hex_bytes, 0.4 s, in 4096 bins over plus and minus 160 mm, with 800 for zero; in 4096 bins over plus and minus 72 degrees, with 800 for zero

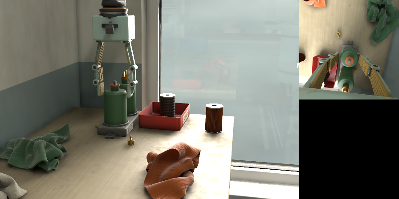R -115 287 1304, 0 100 -1, -97 0 23, 88. Base. Camera 436, 0 24 97, 100 0 0

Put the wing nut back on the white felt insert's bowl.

8BC76F4A97FB7FE77BB9B800800800
